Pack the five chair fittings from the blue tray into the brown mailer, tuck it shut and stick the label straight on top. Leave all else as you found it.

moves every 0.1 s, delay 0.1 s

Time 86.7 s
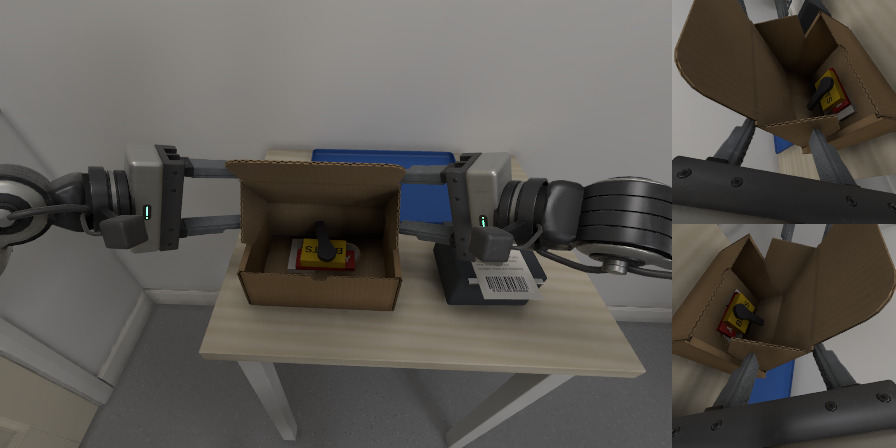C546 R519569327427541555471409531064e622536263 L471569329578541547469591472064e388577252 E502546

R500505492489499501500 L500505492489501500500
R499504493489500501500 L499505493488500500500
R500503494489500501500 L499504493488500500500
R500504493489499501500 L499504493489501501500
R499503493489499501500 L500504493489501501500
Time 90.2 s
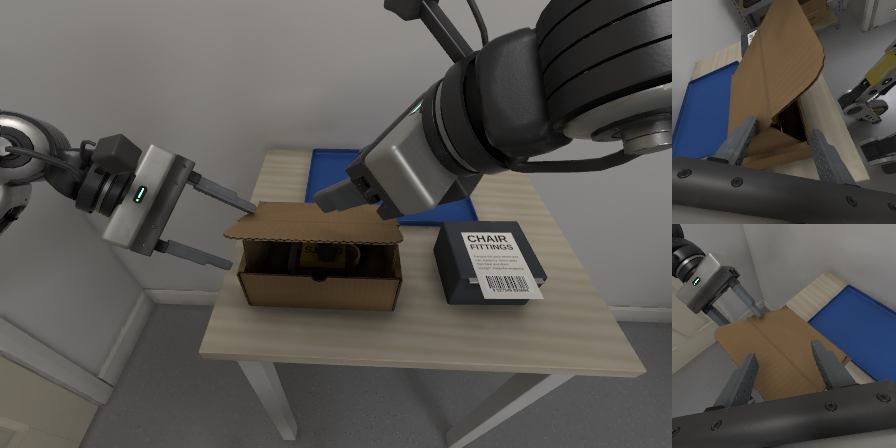C546 R501549314450570551563489577064e600501283 L470574317579561503466548419064e388571263 E502546

R489497497493517501500
R489497497494516501500e473483507
R491497498495512501500
R494498498496509501500
R498499499498505500500
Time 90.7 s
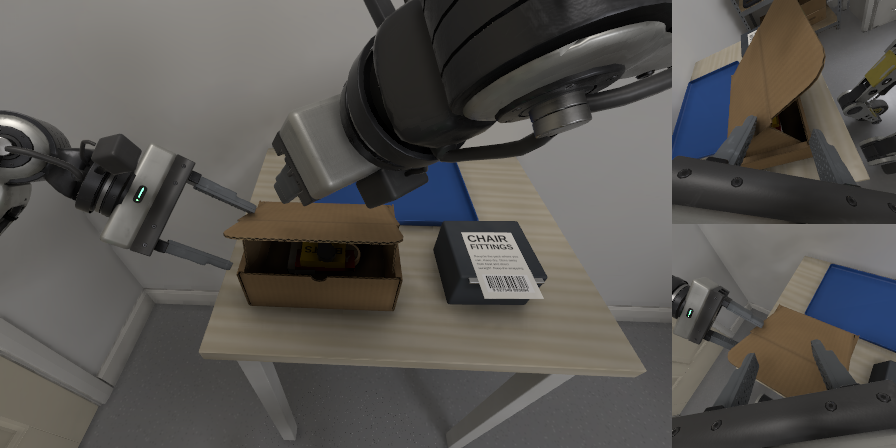C546 R495547313464575555583499556064e586492288 L470574317579561503466548419064e388571263 E502546

R499500500
R500500500500500500500
hold
R500501499500500500460
R500508493500500500460
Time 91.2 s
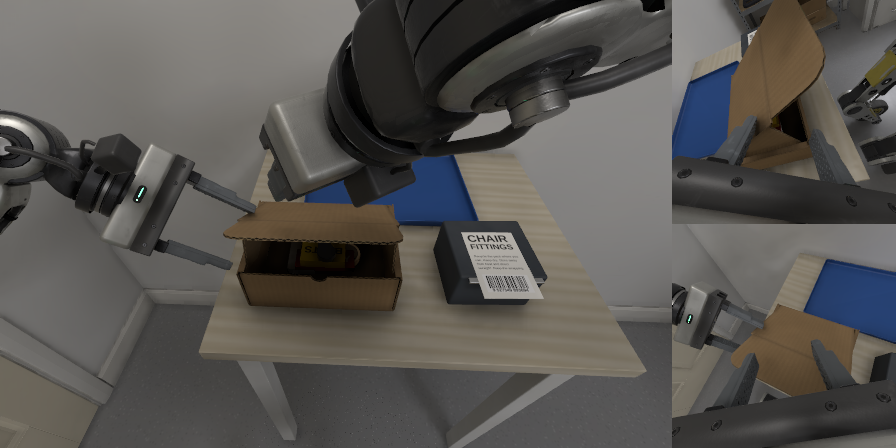C546 R494547312466576555585500552064e583492289 L470574317579561503466548419064e388571263 E502546

R499516486499499500460
R499520482499499500468
R499521482 L499499502
R499520485 L495496512498499500500
R499519488 L491494522495497501500
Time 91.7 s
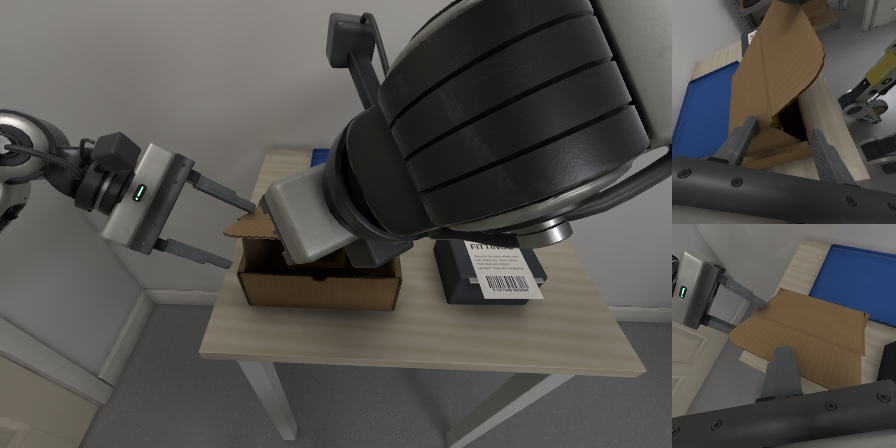C546 R494556305466577554585500553000e580493291 L470574318579561503466547419064e388571264 E502546

R500519489e490504506 L492495524490494501500
R500519490e489504506 L495498520487491501500
R500520491e489508508 L496500518485489501500
R500520492e489510509 L496500518484489500500
R500520494e489511508 L496500518484489500500
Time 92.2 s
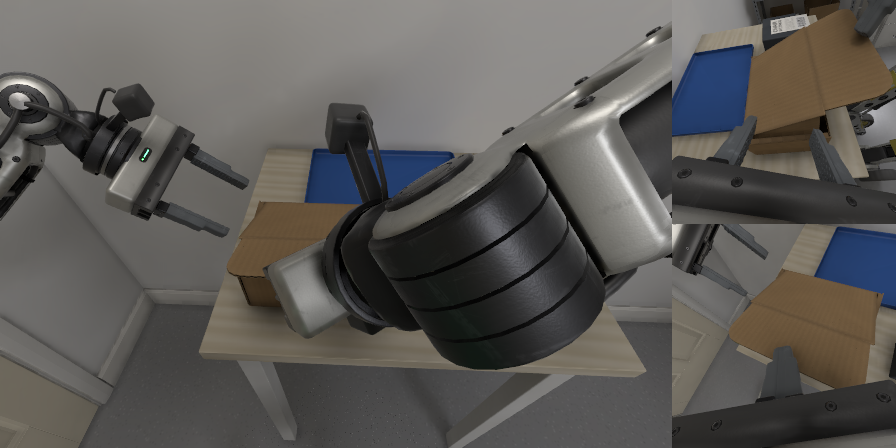C546 R494566299466577554585500553000e575497295 L467572330577563501479528406064e391569272 E502546

R500520495e490512508 L496500518485490501500
R500519495e491512508 L496500518485490501500
R500518496e491512507 L496500518485489501500
R500517498e492513506 L497501518485489501500
R500517499e494513506 L501501517485490501500
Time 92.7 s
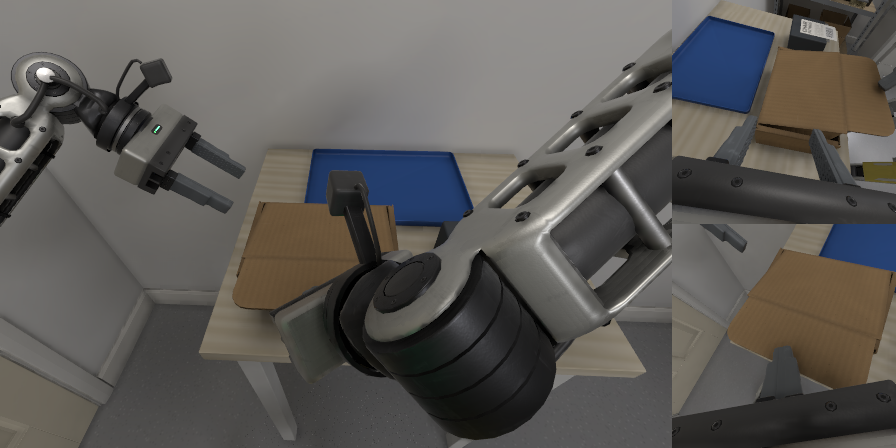C546 R493576297466577554585500553000e569503300 L464573340577564497498498400064e396566280 E502546

R500517499e492513505 L519503513488492501500
R500517499 L538505508492494501500
R500516498 L550507503
R500514498 L552509499
R500508499 L542518495
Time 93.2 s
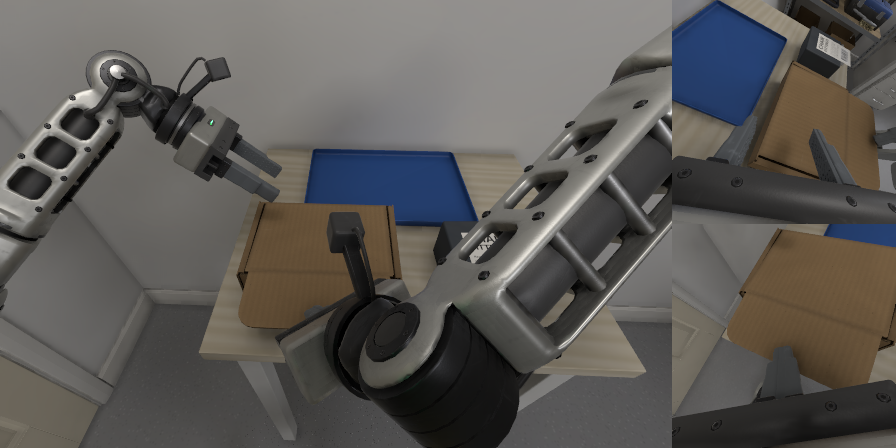C546 R493585296466577554585500553000e566510303 L481575344576565495509482402064e405567288 E502546

L528526493
R500501500 L514526492
R500502500 L505519492
R500511503 L501510495
R500520507e499513503 L500503498
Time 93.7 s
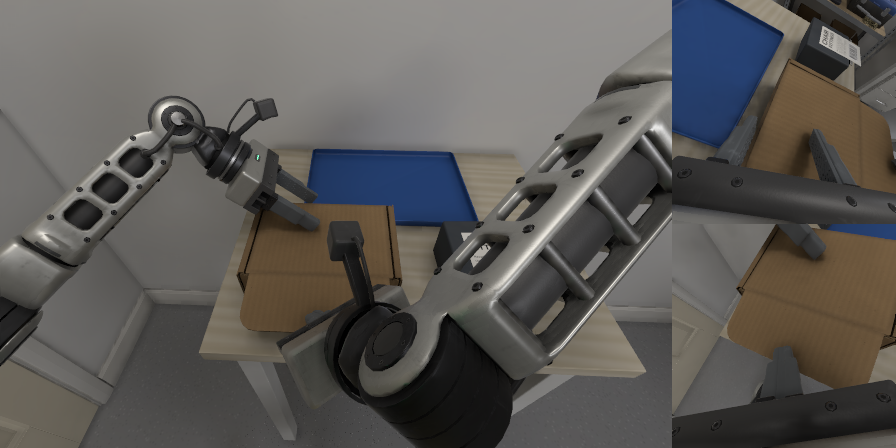C546 R493587296466577554585500553000e565512303 L492586341576565496509483402064e410573287 E502546

R501523512e500514502 L500502500499499500500
R501522515e504513502 L500501501498498500500
R501515515e503509500 L500501501496497500500
R501508511 L501500502494495501500
R500504509 L502499502493494501500
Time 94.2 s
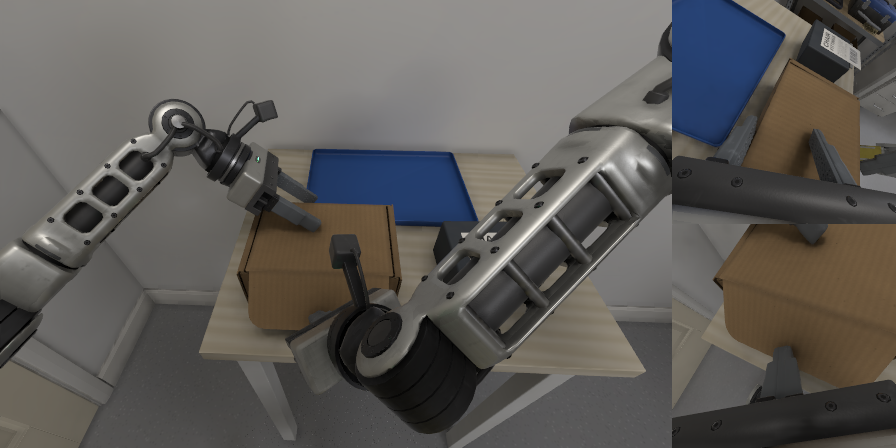C546 R494596301465577554584500554000e566519304 L492586341577564496513478403064e410573287 E502546

R500503508 L502498501492494500500
R501501508 L502498501492495500500
R501500508 L502498500493495500500
R500498508 L503498500492494500500
R500496507 L503498499492494500500
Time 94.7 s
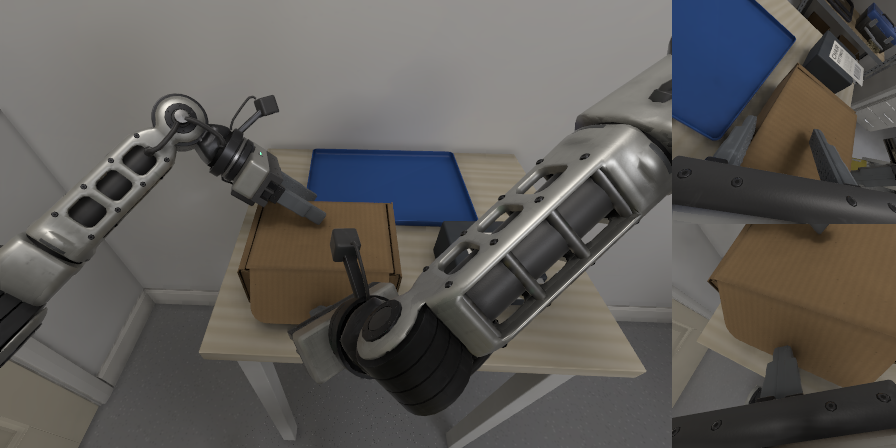C546 R494597303465577553584501554000e567518304 L493585342577564497524467409065e411572288 E502546

R500494507 L503499499492495500500
R500494506 L503499499492495500500
R499492505 L503499500492495500500e505502502
R499490505 L502499500492495500500
R499489505 L502499500492495500500
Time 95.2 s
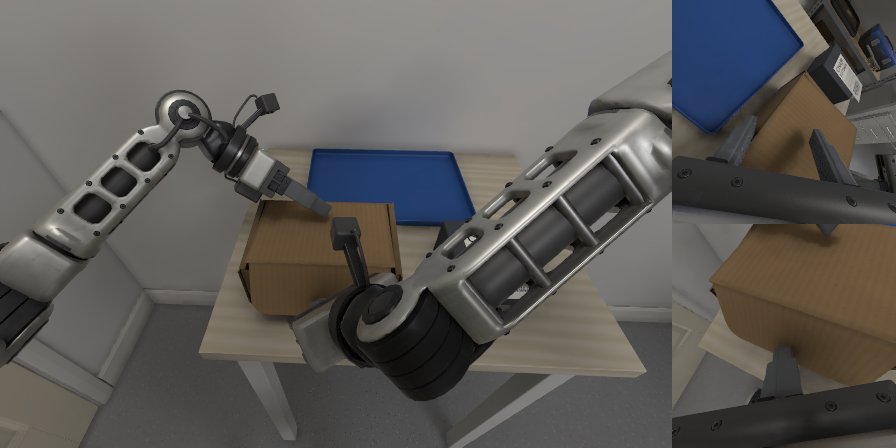C546 R494594305466577553585500553000e569516303 L494584343577564496534455417065e413572289 E502546

R500490505e503490498 L502499500492494500500
R500489506e502489497 L503499500492494500500
R500488506e504489497 L503500500492495500500
R499487506e505490497 L503500500491495500500
R499488506e505490497 L502500500491494500500
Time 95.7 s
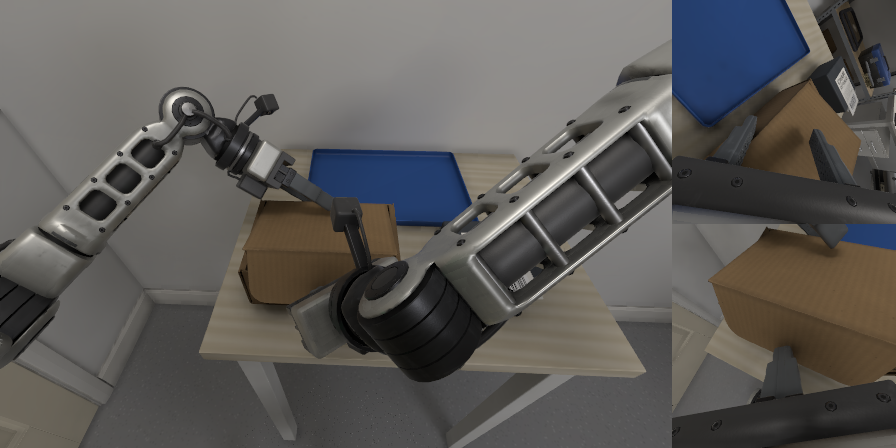C546 R494589306466577553585500553000e570511302 L495584344577564496542445428065e414572290 E502546

R500488507e504490496 L502501500492494501500
R500487508e504488495 L502501501492494501500
R500486509 L502501501492494500500
R500487511 L502501500492495500500
R500491514 L502501500494496500500
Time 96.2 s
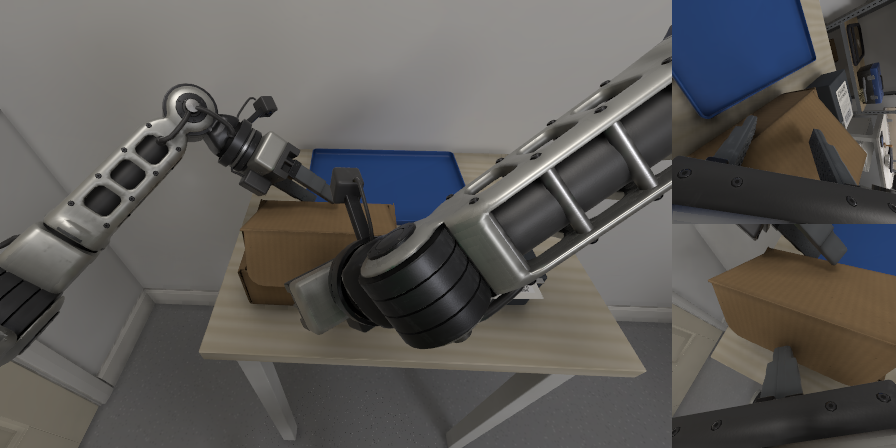C546 R494583309466577554585500553000e572506300 L495584346576564497551437442064e415572291 E502546

R500496515 L502501499496498500500
R500505508 L502501499497499500500
R499513499
R499511496 L501501498
hold
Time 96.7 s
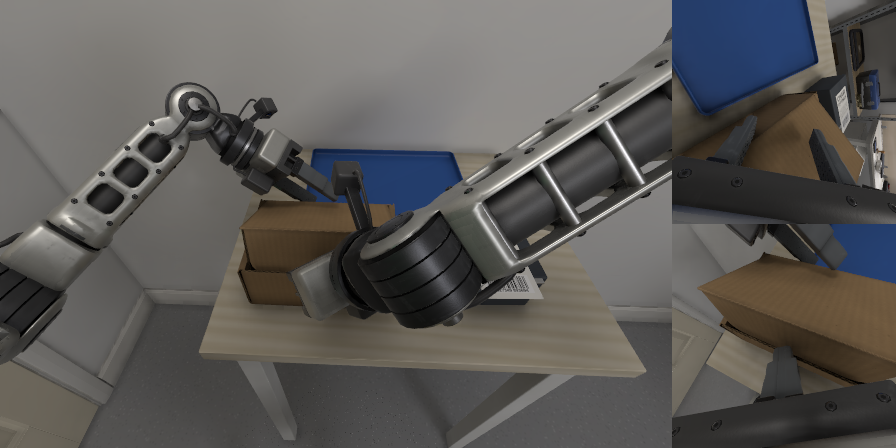C546 R494585311466577554585500553000e574507300 L496584346576565496553434446064e416571291 E502546

hold
hold
R502498494e499496499 L501491501503503499500
R505494487500500501500e501494497 L501483503508505499500
R510486486498501504500 L499482501513507500500
R514478491495502508500 L498487497515509501500
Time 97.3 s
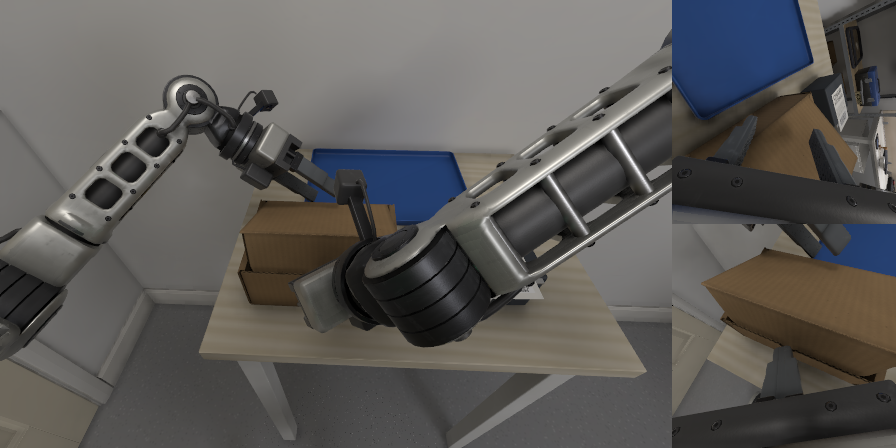C546 R495584308465577554585501553000e574507300 L496580346577564497550437441064e416570292 E502546

R516472498493503512500 L498490493516509500500
R515469504491503515500e553492470 L498491491516509500500
R515468507491503516500e551494465 L498493490516509500500
R516470507491503516500e548500463 L499492491516509500500
R519476506492504517500e545509462 L499493491516509501500
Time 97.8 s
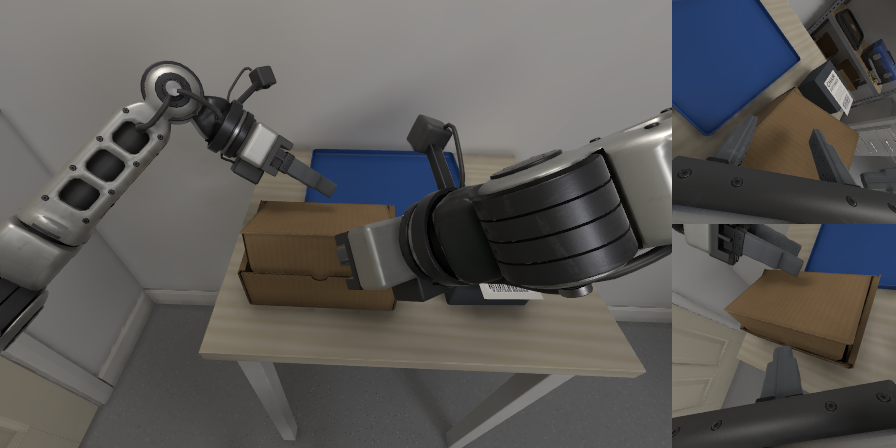C546 R503569308451574546584527547000e598503286 L495575343576564503539459418064e411570290 E502546

R522483506493504517500 L499492491516509501500
R524491505493504517500 L498492490515509500500
R526497505494505517500 L498492490515509500500
R529503505495506517500 L498493491515509500500
R531509504496506516500 L499495491514508500500
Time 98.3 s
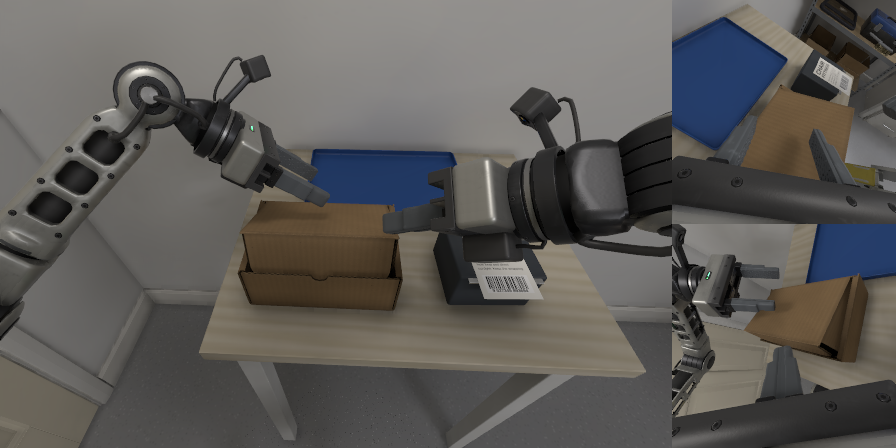C546 R515561311432561542573558535000e619513265 L494571338577563510524486404064e407570287 E502546

R531512503496505515500e519531456 L499505489510506500500
R529514502496505515500e515531458 L499515488505503500500
R526514501497505513500 L500518490502501500500
R522511500498503510500 L500515493
R519509499499503508500 L500515494
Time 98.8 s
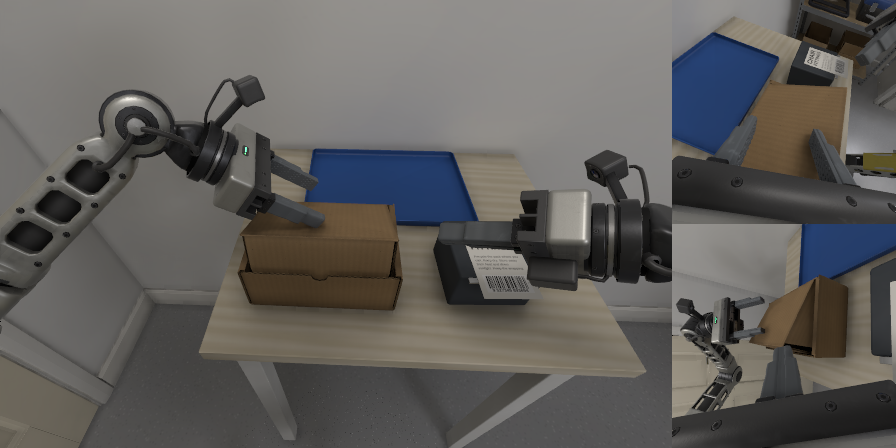C546 R531567312422542546556579523000e629528242 L494574332578561513515502401064e403573282 E502546

R518509499499503508500 L500514495
R518509498498503508500 L500514496
R519510497498502509500 L500513497
R520510496498503509500 L500512497
R522510495498503510500 L499512498
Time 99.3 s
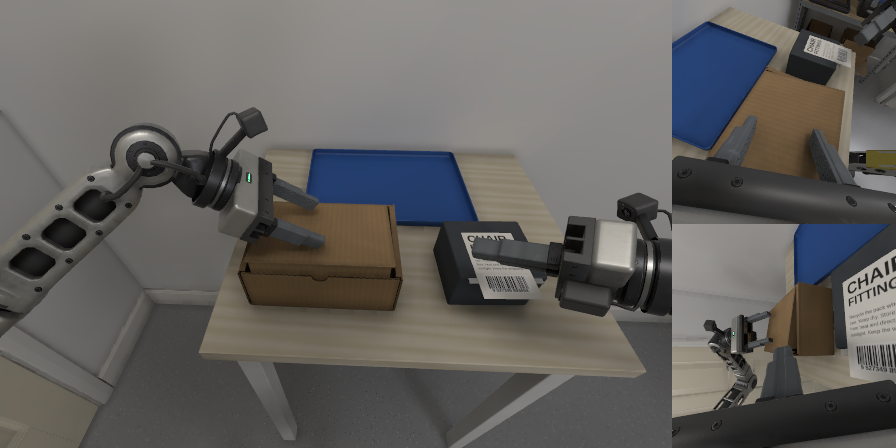C546 R542573311418531549544588517000e629532231 L494581330578561513515502401064e402575278 E502546

R528512492497504512500 L499512499e502506494
R535515488496505515500 L500510500
R539517484495505517500e499497483 L500507499
R540518482494505517500e500495490 L500504500
R538518483494505516500e501495499 L499494501
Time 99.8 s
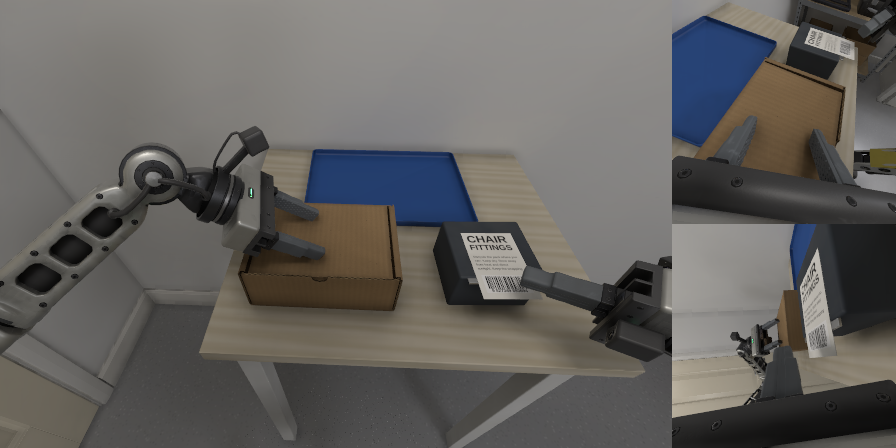C546 R558580305417514554522597508000e629533221 L493586329578561513515503401064e402578275 E502546

R533517485495504515500e502498507 L497483503
R516515494497503510500e503502517 L488474512
R498513503498501505500 L478474520
R492508506 L474478525
L475482524
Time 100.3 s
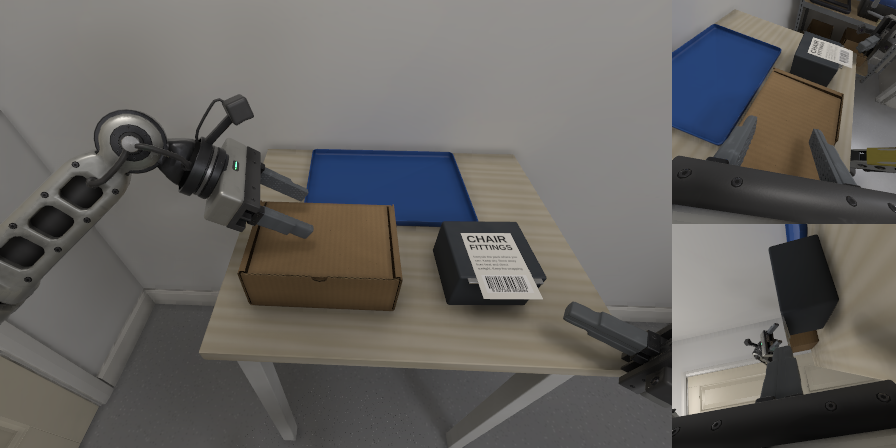C546 R571589300419500559500600500000e629532225 L488577334578561513515502401064e401573279 E502546

L480487519
L486491513
R499500500 L492496507
hold
hold
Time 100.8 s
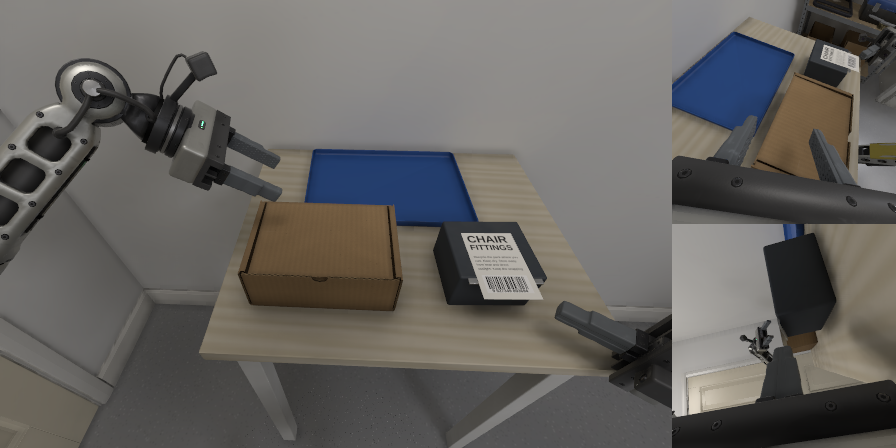C546 R570590301419500559500600500000e629532227 L479571343578561512515502401064e400568282 E502546

hold
R500500500500500500530
hold
hold
hold
R497500502
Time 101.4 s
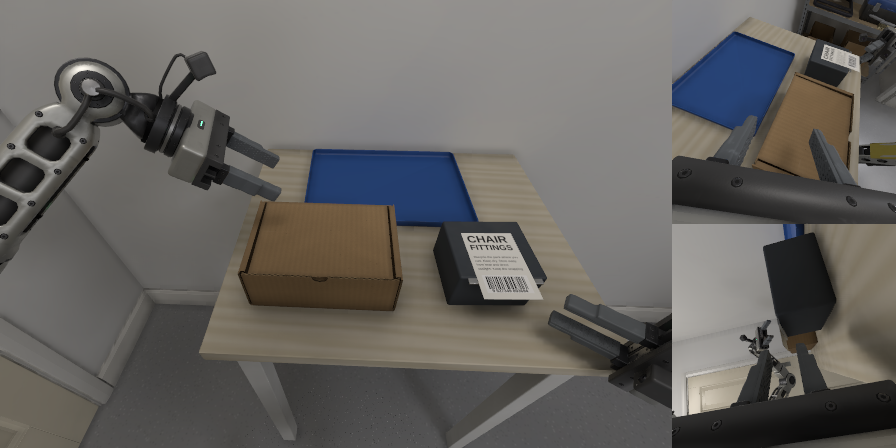C546 R570590301419500559500600500030e629532227 L479571343578561513515502401064e399568282 E502546

R491499506501500500500
R486499509
R486500510
R488501509
R489500508
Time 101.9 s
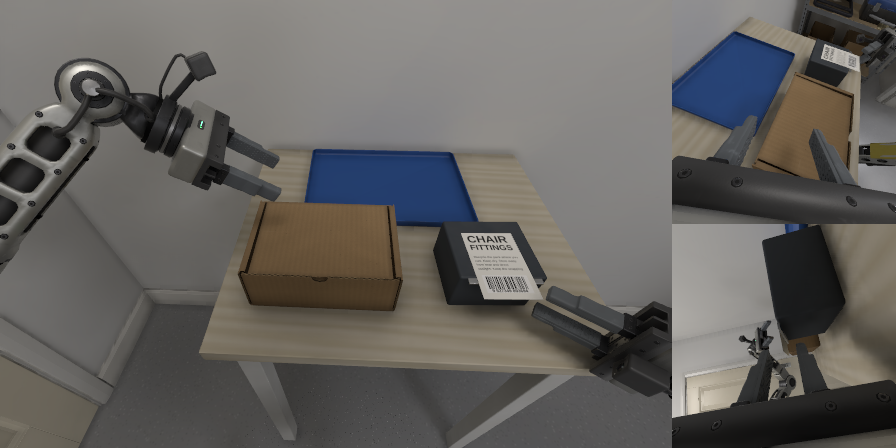C546 R565590304419500559500600501030e629534231 L479571343578561513515502401064e399568282 E502546

R491500506
hold
hold
hold
R500500500
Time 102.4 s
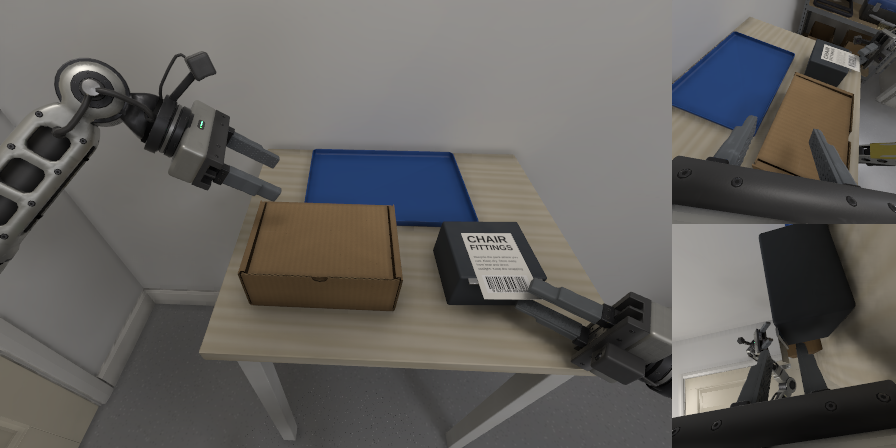C546 R561590306419500559500600500030e629535234 L479571343578561513515502401064e399568282 E502546

R500500500500500500470 L500500500500500500460
L500500500500500500460
L500500500500500500460
L500500500500500500468
hold
hold
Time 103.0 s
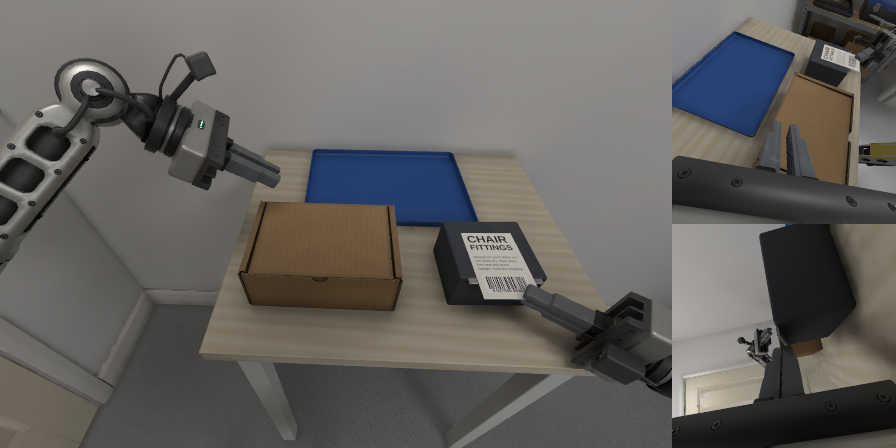C546 R561590306419499559500600501000e629535234 L479571343578561513515502401000e399568282 E502546

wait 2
R500499500
R500490497
R500478495
R498466493499500500500 L500499500
R494459496498500500500
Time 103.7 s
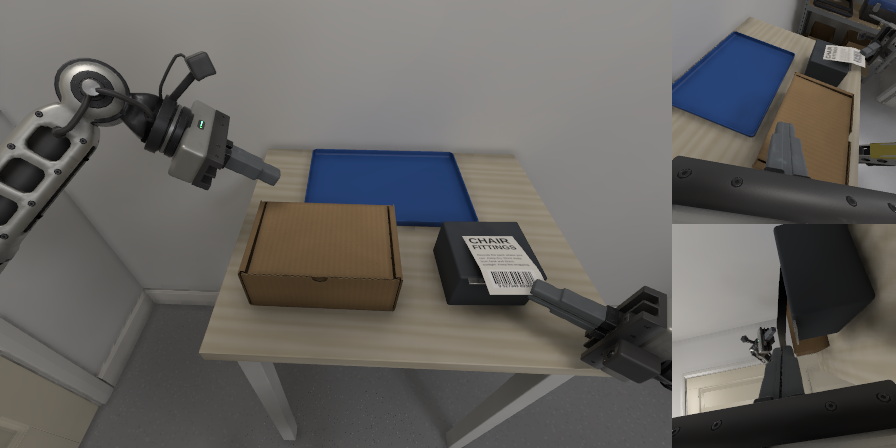C546 R561583305419500559500600500000e629533229 L479571343578561513515502401000e399568282 E502546

R480464504494500500500
R464474513489501501500
R456477517489501501500
R458475516492501500500
R467478511495501500500
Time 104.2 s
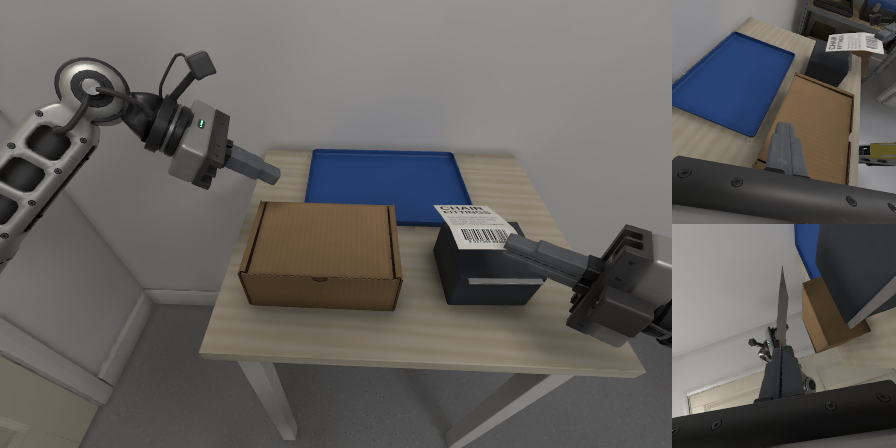C546 R545566310420508559499599486000e629531224 L479570343578561513515502401000e400568282 E502546

R477483507497500500500
R482486506
R483486506499501500500
R484488505
R487492504498500501500
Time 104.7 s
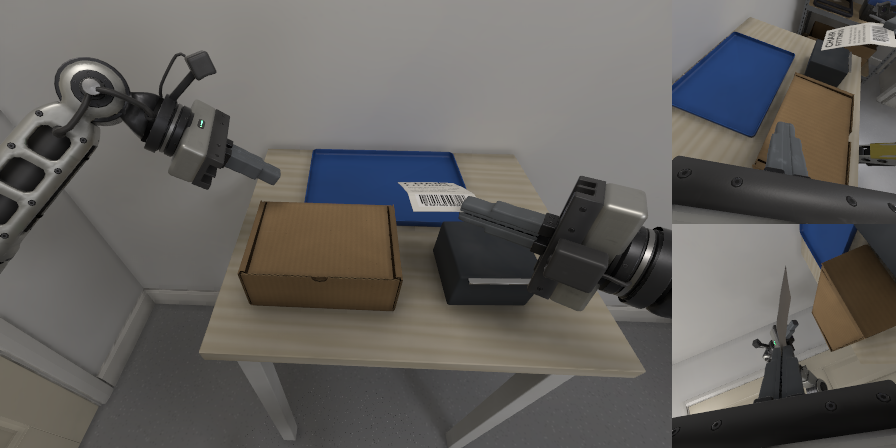C546 R533557314421511560499598481000e629532235 L479570343578561513515502401000e400568282 E502546

R489495503498500501500
R489495503
R488495503498501500500
R488496503
R489497503498500500500
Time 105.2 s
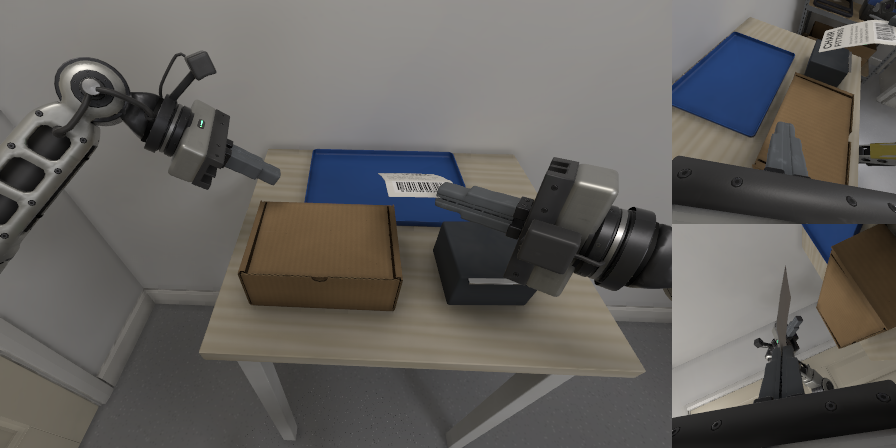C546 R527554316420512559498597478000e629532242 L479570343578561513515502401000e400568282 E502546

R490497503498500500500
R490496504498501500500e497492515
R479501505494501500500
R463510508488501500500
R457519510485501500500e465469567
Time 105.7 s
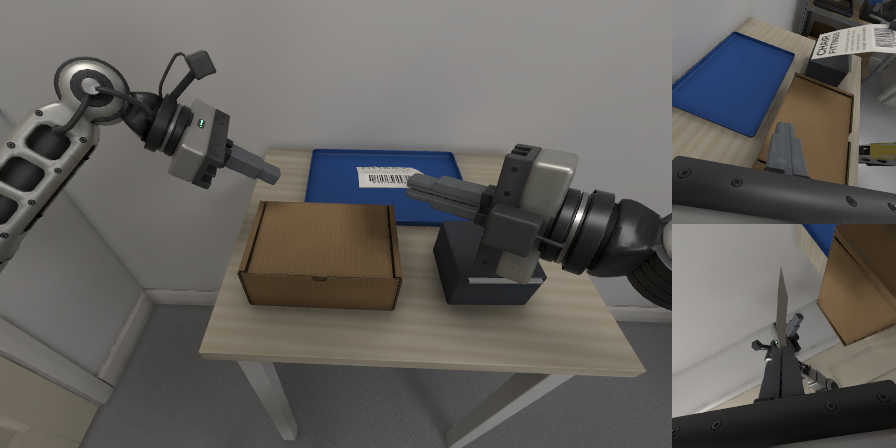C546 R518554318421517559498595470000e626526254 L479570343578561513515502401000e399568282 E502546

R459526508484501500500e460479560
R468524505486501501500e467492543
R476519503489501501500e476499529
R486511502494500500500
hold
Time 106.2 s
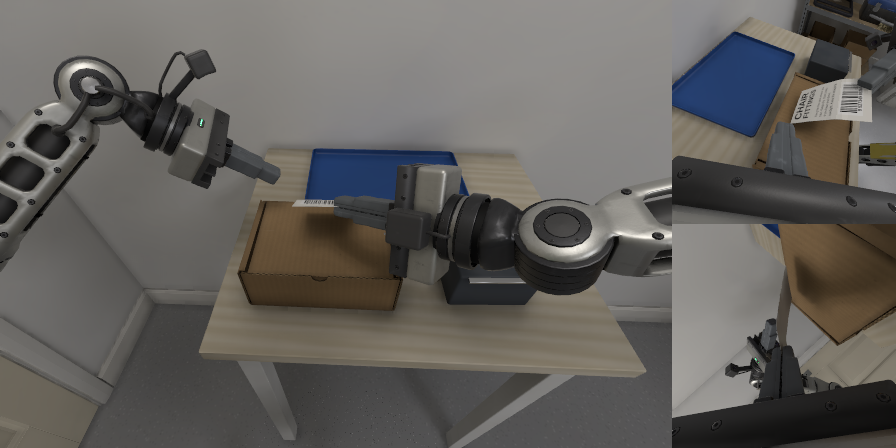C546 R500565322421530554497585448000e609518282 L479570343578561513515502401000e400568282 E502546

hold
R500500499500500500500
hold
R500502500
R500510499
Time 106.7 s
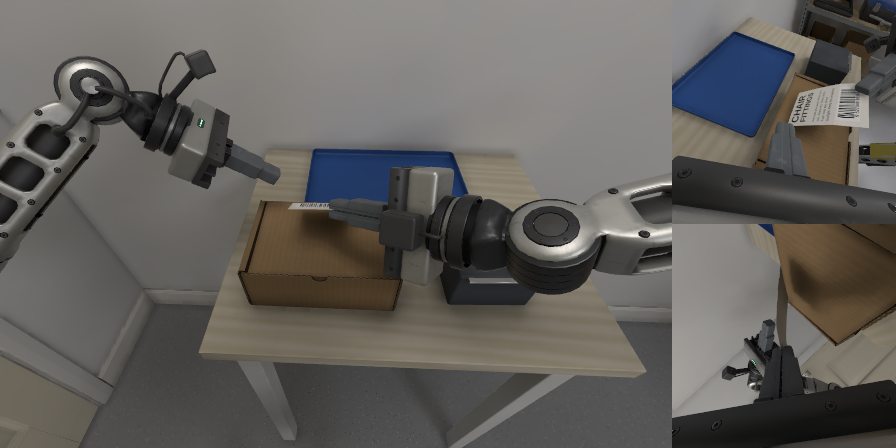C546 R499566322421530554497585447000e607518283 L479570343578561513515502401000e400568282 E502546

R500518498 L503501500
R500519498 L513504499
R500516498 L525507498
R500514498499499500500 L535511498
R500514497 L537516499
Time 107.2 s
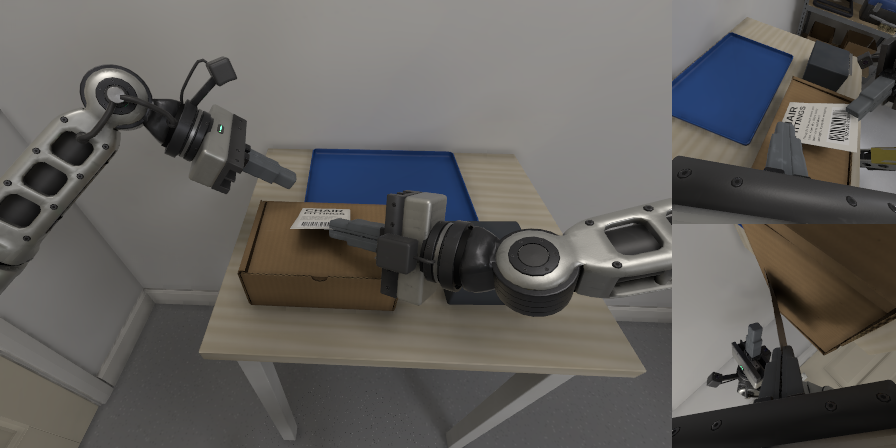C546 R499574321421530554497585447000e607525285 L486572342578561513515502401000e402569284 E502546

R500512498500500500500 L528523499
R500510498 L516526499
R500506499 L507521500
L503515500
L501511500
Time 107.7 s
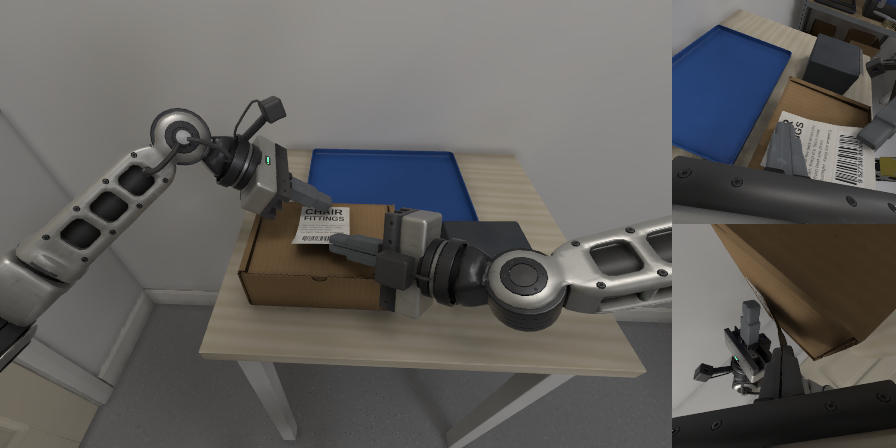C546 R499579320421531553497585447000e607529285 L497584342578561513515502401000e409575285 E502546

L500509500
L499507499
hold
hold
R500500500500500500511 L499507500
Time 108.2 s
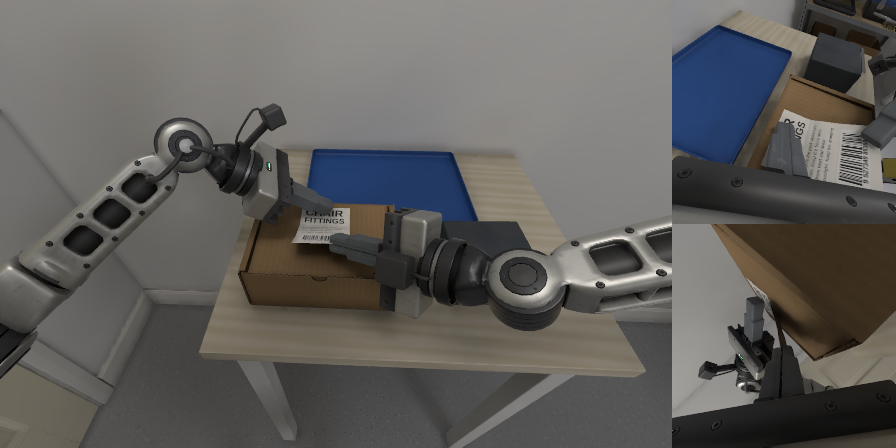C546 R499579320421531553497585447000e607530285 L498585342579560513515502401000e409576284 E502546

hold
hold
R503498496
R506496490
R510494486501499499500
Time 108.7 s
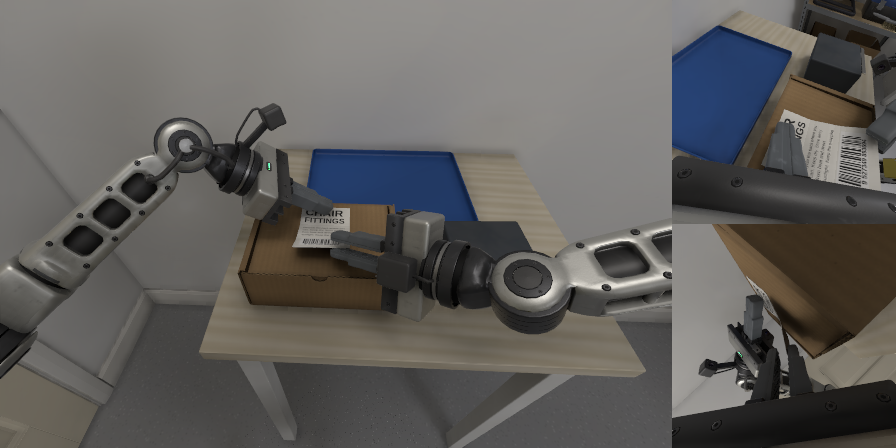C546 R500578318421530553497585447011e607529285 L497585342579560513515502401000e409576284 E502546

R514493485502498498500
R519491490505496495500
R523490498509494492500
R524489503511492490500 L489506500
R525489505511492489500 L475504499
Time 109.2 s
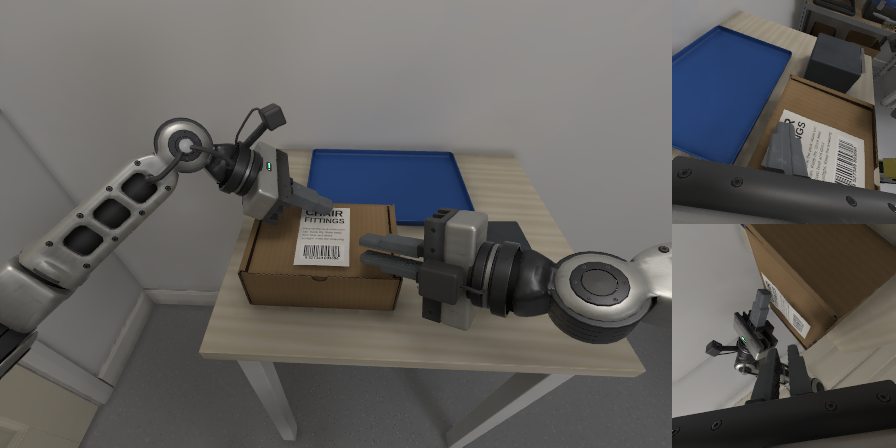C546 R510574313420532551509590456011e615524275 L497585342579560513515502401000e409576284 E502546

R525489505511492489500 L484503499
R525489504511492489500 L511503498
R525489504510492490500 L531503498500500501500
R523490504510493491500 L537502498
R519492504509494492500 L527503492e517507505
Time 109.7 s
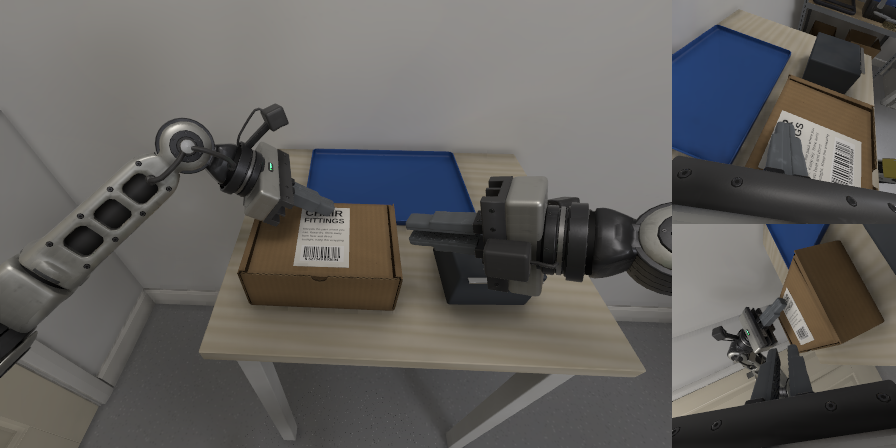C546 R523567315420539546532592478011e623516259 L500585341579560513515503401000e409576284 E502546

R514494503506495494500 L512503482
R508497501503497496500 L492503482
R503499501 L474502492
L464502500
L462502502
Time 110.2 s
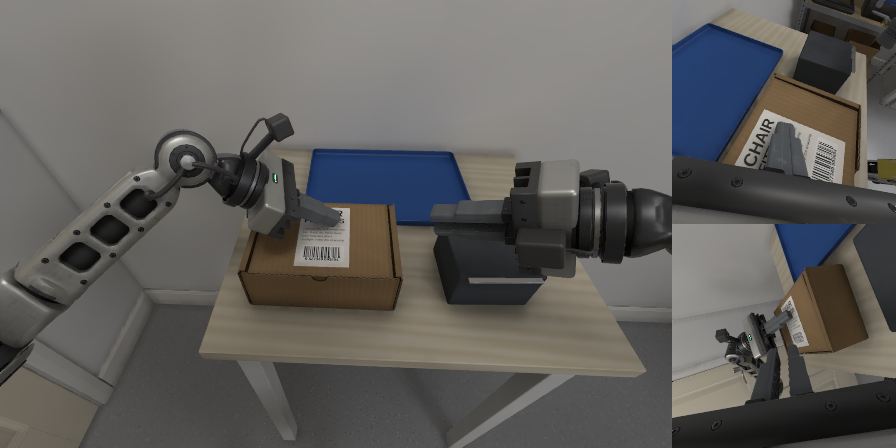C546 R529565316420541544540591488011e625515251 L498585336578561514515503401000e409577282 E502546

L472502495
L486502484
L506502482
L524502490
L534502496
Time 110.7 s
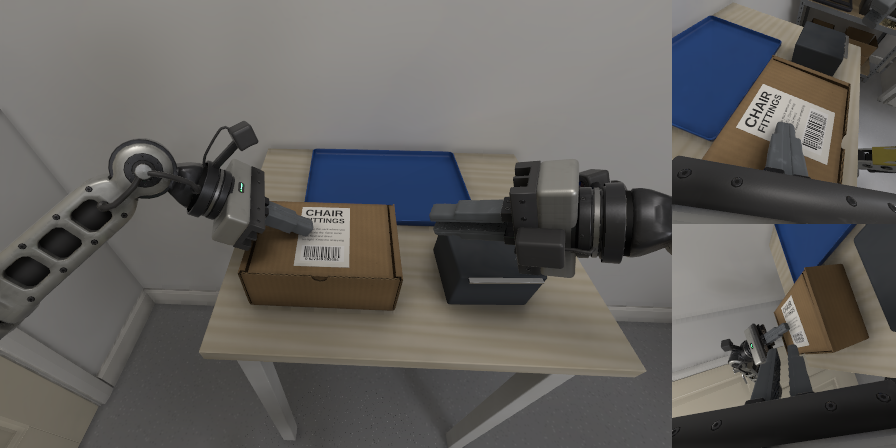C546 R528565316421541544540591488011e625515251 L492585331578561514515503401000e400576275 E502546

L537502497
L527502492
L511502483
L491502483
L474502492
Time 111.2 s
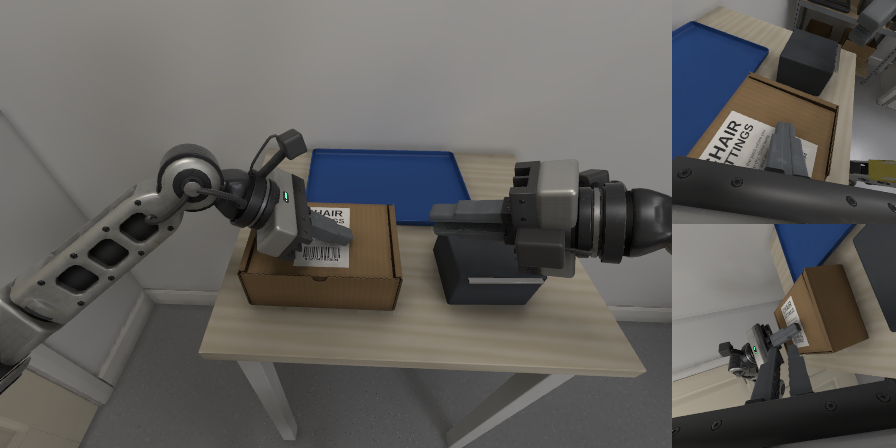C546 R528565316420541544540591488011e625515251 L504585326578561513515502401000e408579279 E502546

L465502499
L463502501
L472502495
L486502484e487498484
L505502482
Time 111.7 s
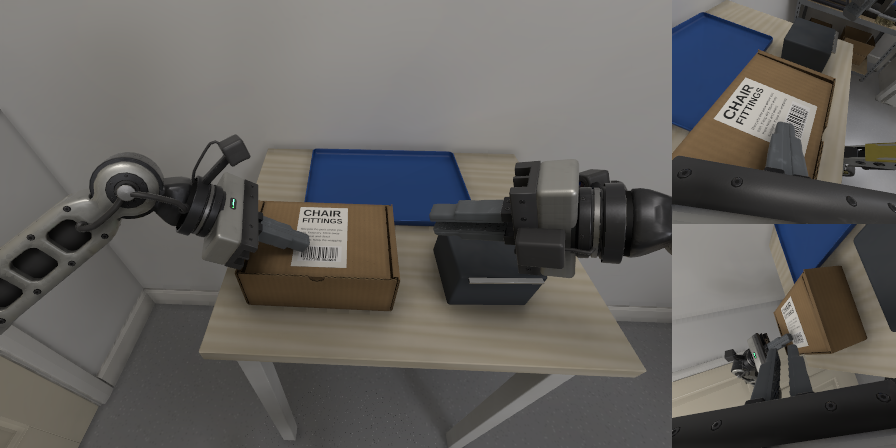C546 R528565316420541544540591488011e625515251 L489585323579560514515503401000e396575271 E502546

L523502490
L534501497
L537501498
L528498498
L512494499
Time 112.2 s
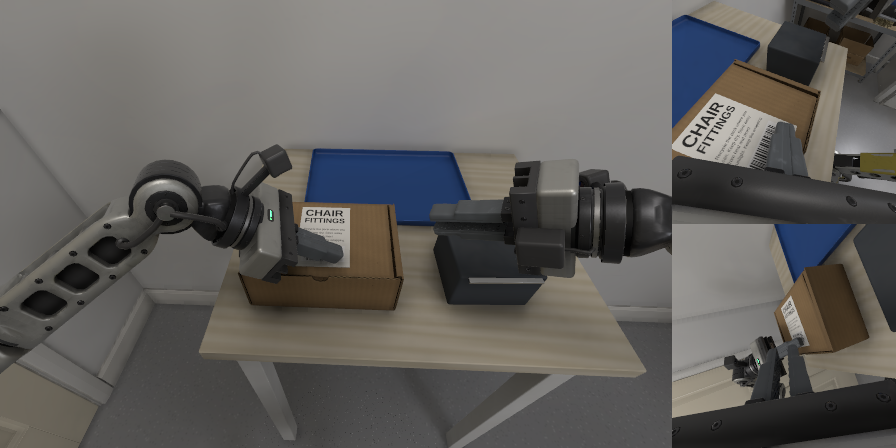C546 R528565316421541544540591488011e625515251 L503585319578561513515502401000e403579274 E502546

L500488500
L493484500
L493487501
L497494500
hold
